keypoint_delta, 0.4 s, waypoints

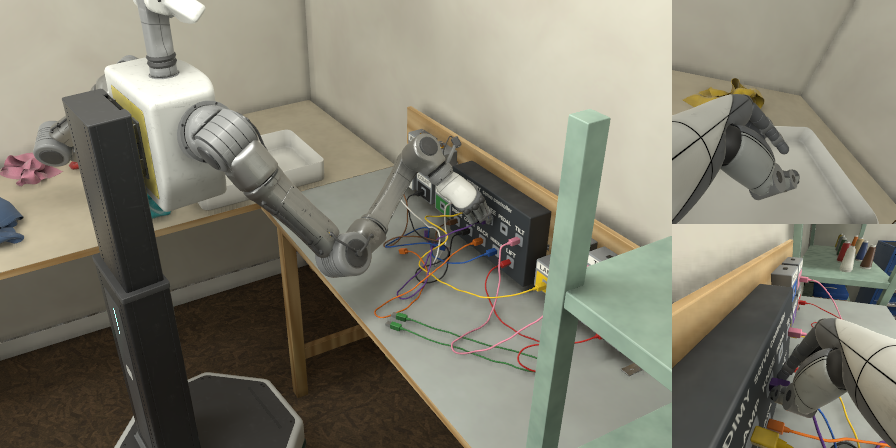R 332 960 1595, 49 85 22, 40 1 -92, 1, tips 17 39 133, 17 65 136, 7 49 68, -12 47 60. L -364 936 2120, 82 51 27, 31 0 -95, 13, tips 15 -30 134, 16 -71 135, 7 -47 80, -11 -43 71. Base. Camera 1916, -2 52 86, 100 4 0

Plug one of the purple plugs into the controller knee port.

R498498498499501502502501494t500498499i499505500m500500500r500500500 L500500500501500496499500504t500500500i500501500m499500500r500500499 B500500500
